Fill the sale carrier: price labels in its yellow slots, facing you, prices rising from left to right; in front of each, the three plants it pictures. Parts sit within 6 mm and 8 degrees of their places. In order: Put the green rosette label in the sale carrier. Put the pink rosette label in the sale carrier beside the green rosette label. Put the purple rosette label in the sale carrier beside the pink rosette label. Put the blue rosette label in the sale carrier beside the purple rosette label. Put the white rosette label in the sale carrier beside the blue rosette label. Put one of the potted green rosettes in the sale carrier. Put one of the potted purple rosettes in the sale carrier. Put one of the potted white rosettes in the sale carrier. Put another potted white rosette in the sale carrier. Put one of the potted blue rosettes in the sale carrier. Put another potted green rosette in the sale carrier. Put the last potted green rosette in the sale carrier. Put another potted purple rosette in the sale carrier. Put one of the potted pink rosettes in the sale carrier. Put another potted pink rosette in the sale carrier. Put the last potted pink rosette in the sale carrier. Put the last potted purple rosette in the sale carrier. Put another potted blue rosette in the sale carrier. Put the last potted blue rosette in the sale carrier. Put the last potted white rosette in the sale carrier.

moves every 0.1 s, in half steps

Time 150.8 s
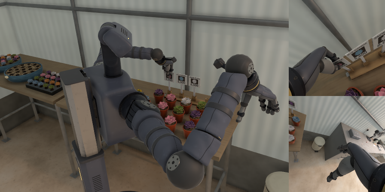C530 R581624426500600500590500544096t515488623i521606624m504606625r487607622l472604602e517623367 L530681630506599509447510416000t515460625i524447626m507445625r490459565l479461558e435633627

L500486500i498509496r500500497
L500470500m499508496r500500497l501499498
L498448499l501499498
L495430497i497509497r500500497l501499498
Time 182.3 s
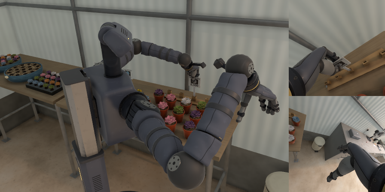C530 R581624426500600500590500544096t515488623i521606624m504606625r487607622l472604602e517624367 L567681607506599510448512415003t515463624i524445626m507445626r490460566l479460559e479625618

Lt500496500i499505500m500505500
Lt500499499i499502499m500502499
Lt501493497i499504498m499503497r500500499
Lt501487495i498506497m499506496r500500497l500500497
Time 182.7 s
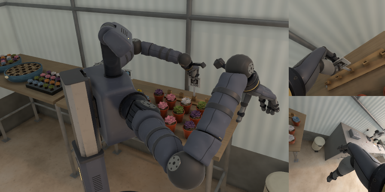C530 R581624426500600500590500544096t515488623i521606624m504606625r487607622l472604602e517624367 L567681607506599510448512415000t515462624i524448625m506447625r490460566l479460559e479625618

L498496499t502484494i498507497m499507496
L498484499r500500497
L500470500r500500497l501499498e496482500
L500450500l501499498e497468496
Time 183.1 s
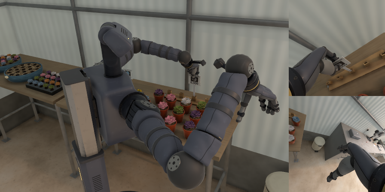C530 R581624426500600500590500544096t515488623i521606624m504606625r487607622l472604602e517624367 L566677607506599510448512415000t515461624i523448625m506448625r490460562l479460555e478624618

L495432497r500500497l501499498
L474424490t501486495r500500497l500500498
L447428485
L423448498497500501500r500499497l500500498
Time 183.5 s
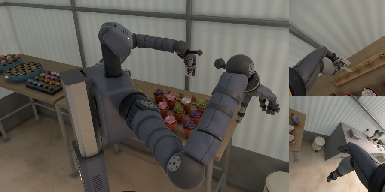C530 R581624426500600500590500544096t515488623i521606624m504606625r487607622l472604602e517624367 L559661605507599510448512416000t515461624i523448625m506448625r490460559l479459553e473617619

L408470515
L404486533e406500528
L406496543r500499499l500499499
L409500549496500503500
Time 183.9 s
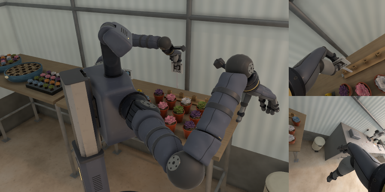C530 R581624426500600500590500544096t515488623i521606624m504606625r487607622l472604602e517624367 L538658612506599509448511415000t515461624i523448625m506448625r490459557l478459552e453617625

L410500552
L410500552r499499499
L410500552498500504500
L410500552
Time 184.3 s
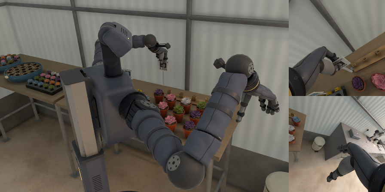C530 R581624426500600500590500544096t515488623i521606624m504606625r487607622l472604602e517624367 L517658624505600507448509415000t515461624i523448625m506448625r490458556l478458551e429624626

L411500550497500501500
L409502545497500501500
L406504541
L405510536499500502500
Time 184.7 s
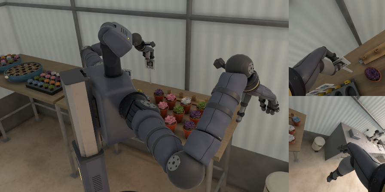C530 R581624426500600500590500544096t515488623i521606624m504606625r487607622l472604602e517624367 L497659634504600506448507415000t515461624i523448625m506448625r490458556l478458551e406633620

L405518530e417550451
L416532521499500502500e423552449
L432544516e440542450
L460542509499498502500
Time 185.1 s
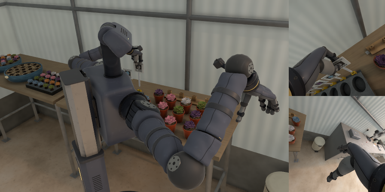C530 R581624426500600500590500544096t515488623i521606624m504606625r487607622l472604602e518624367 L480667638504600505448506415000t515461624i523448625m506448625r490458556l478458551e389644609

L486532502
L498518499
hold
hold
hold
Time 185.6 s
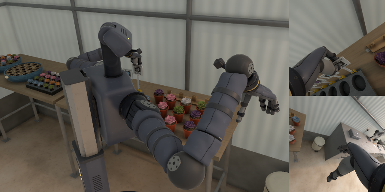C530 R581624426500600500590500544096t515488623i521606624m504606625r487607622l472604602e517624367 L479670638503600505448506415000t515461624i523448625m506448625r490458556l478458551e387645607

L504502502
L507506504
L505508503
L502508501
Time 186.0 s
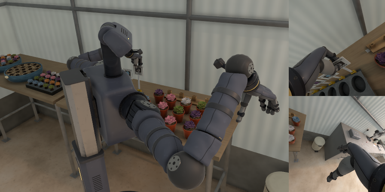C530 R581624426500600500590500544096t515488623i521606624m504606625r487607622l472604602e517624367 L480671639503600505448506415000t515461624i523448625m506448625r490458556l478458551e387644608

L500510500
L500510500
L500510500
L500512500
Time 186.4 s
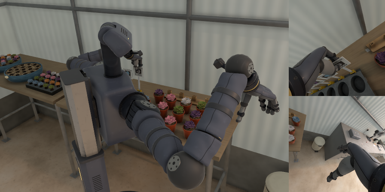C530 R581624426500600500590500544096t515488623i521606624m504606625r487607622l472604602e517624367 L480674639503600505448506415000t515461624i523448625m506448625r490458556l478458551e387644607

hold
hold
hold
L500514500498502499500
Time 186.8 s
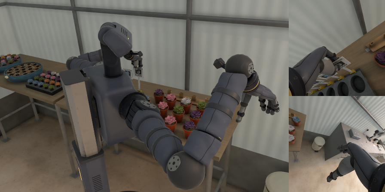C530 R581624426500600500590500544096t515488623i521606624m504606625r487607622l472604602e517624367 L480675639503600505448506415000t515461624i523448625m506448625r490458556l478458551e386644607

L499530502
L498534504
L499528502498500499500t501490497i499505498m499505498r500499500
L500514500t500496499i500502499m500502499
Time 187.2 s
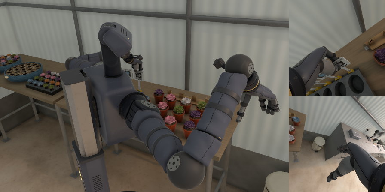C530 R581624426500600500590500544096t515488623i521606624m504606625r487607622l472604602e517624367 L480681639504600503447505415000t515461624i524448625m506447625r490457556l478458551e385644606

Lt500501500i500499500m500499500r500501500
Lt500502500i500498500m500498500r500501500
Lt500503500i500497500m500497500
Lt500504500i500496500m500496500
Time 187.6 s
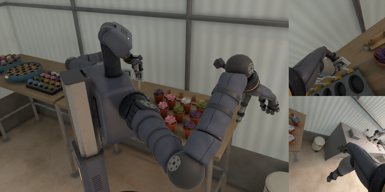C530 R581624426500600500590500544096t515488623i521606624m504606625r487607622l472604602e517624367 L480681639504600503447505415004t515464624i524445625m506445625r490458556l478458551e385644606

Lt500506500i500492500m500493500r500500503l501502502
Lt500504500m500494500r500501504l501503503
Lr500501507l500502505
L500498500t501503500i500496500m500496500
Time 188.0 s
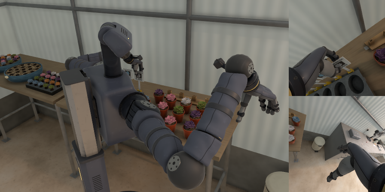C530 R581624426500600500590500544096t515488623i521606624m504606625r487607622l472604602e517624367 L480681639504600503447505415015t515468624i524438625m506438625r490460562l478461555e385644606

L500486500t501511500i500489500m500489500r500500504l500500503
L501468498t500519500i500481500m500481500r500500502e505504504
L510444494t500525500i500477500m500480500r500500502l501500502e519502516
L524430487t500524500i500476500m500477500
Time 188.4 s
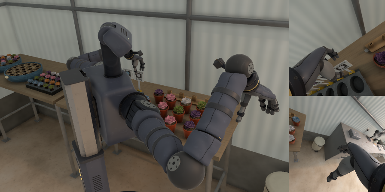C530 R581624426500600500590500544096t515488623i521606624m504606625r487607622l472604602e518624367 L481672638504600503447505415058t515490624i524416626m506418625r490460565l479461558e387645607

L552448472502502501500m500483500l501500502
L579476456502504501500r500500501l500500501
L594494448501510503500t500503500
L597500447503516504500
